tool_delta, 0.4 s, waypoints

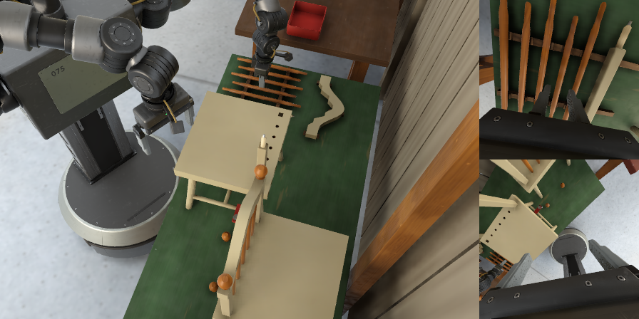R -155 841 565, 0 100 0, -75 0 -66, 110. L 99 1305 1124, 1 100 0, -28 0 -96, 32. Base. Camera 1375, 1 86 51, 100 -1 0

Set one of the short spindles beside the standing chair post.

R500500500 L498500554500499500500 B500500500
